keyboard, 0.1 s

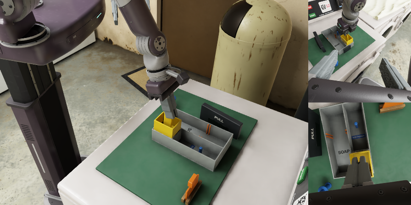R 52 553 609, 27 95 -19, -57 0 -82, 5. L -71 365 861, 10 58 -81, -99 4 -10, 94. Camera 680, 0 64 77, 100 0 0

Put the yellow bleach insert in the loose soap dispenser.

R> f9 x5
